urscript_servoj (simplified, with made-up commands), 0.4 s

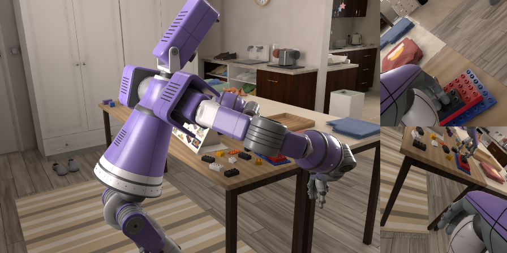R joints 74 87 -73 84 131 -57 -84, 396 -445 888, 0 0 -100, 47 88 0, 44, tips 14 17 125, 24 76 125, 7 76 125, -10 41 66. L joints 98 23 -93 71 53 -56 52, 629 65 862, -9 3 -100, -98 15 9, 40, tips 15 -17 124, 24 -73 125, 6 -71 122, -10 -40 66. Torso joints 452. Base. Camera -496 -1152 1498, 47 83 -30, 86 -50 -3
right: servoj([1.2945, 1.5128, -1.2813, 1.4705, 2.2778, -0.9967, -1.4736])
right: rq_move(138)
right: set_thumb([0.014, 0.017, 0.125])
right: set_index([0.024, 0.076, 0.125])
right: set_middle([0.007, 0.076, 0.125])
right: set_ring([-0.010, 0.041, 0.066])
left: servoj([1.7055, 0.3939, -1.6172, 1.2398, 0.9278, -0.9707, 0.9045])
left: rq_move(150)
left: set_thumb([0.015, -0.017, 0.124])
left: set_index([0.024, -0.073, 0.125])
left: set_middle([0.006, -0.071, 0.122])
left: set_ring([-0.010, -0.040, 0.066])
set_torso([0.452])
set_base([0.000, 0.000, 0.0000])

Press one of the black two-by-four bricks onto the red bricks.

right: servoj([1.2975, 1.5131, -1.2788, 1.4703, 2.2766, -0.9998, -1.4715])
right: set_thumb([0.015, 0.016, 0.125])
right: set_ring([-0.010, 0.041, 0.065])
left: servoj([1.7131, 0.4113, -1.6044, 1.2691, 0.9617, -1.0034, 0.8927])
left: rq_move(128)
left: set_index([0.023, -0.078, 0.125])
left: set_middle([0.007, -0.083, 0.128])
left: set_ring([-0.010, -0.041, 0.066])
set_base([0.000, 0.000, 0.0001])
